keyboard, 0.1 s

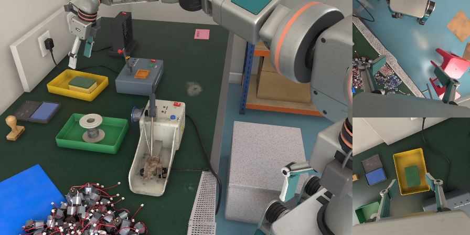R -364 583 1145, -32 94 12, 34 0 94, 88. L 232 449 305, 0 100 0, 57 0 -82, 144. Camera 723, 0 60 80, 100 0 0

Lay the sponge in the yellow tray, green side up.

esc
